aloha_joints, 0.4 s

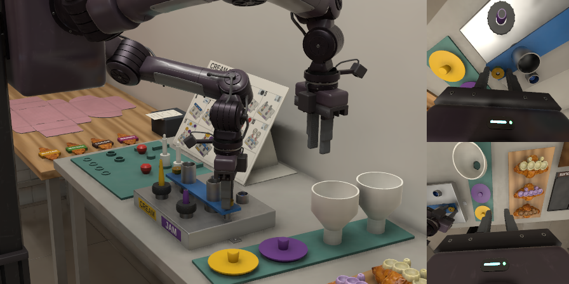R joints 122 60 -133 100 -72 12 126, 475 -361 1145, 0 0 -100, 1 -100 0, 28. L joints 45 -9 -65 55 -82 -52 101, 412 -110 943, -1 0 -100, 63 78 -1, 37. Torso joints 935. Base. Camera -366 -1400 1613, 47 82 -33, 87 -50 -1
[0.794, -0.162, -1.142, 0.952, -1.440, -0.915, 1.760, 0.34, 2.121, 1.040, -2.326, 1.745, -1.254, 0.213, 2.199, 0.25, 0.935, 0.000, 0.000, 0.000]

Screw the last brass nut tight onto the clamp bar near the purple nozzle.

[0.771, -0.160, -1.110, 0.961, -1.435, -0.953, 1.912, 0.00, 2.120, 1.039, -2.326, 1.745, -1.254, 0.213, 2.199, 0.25, 0.936, 0.000, 0.000, 0.000]
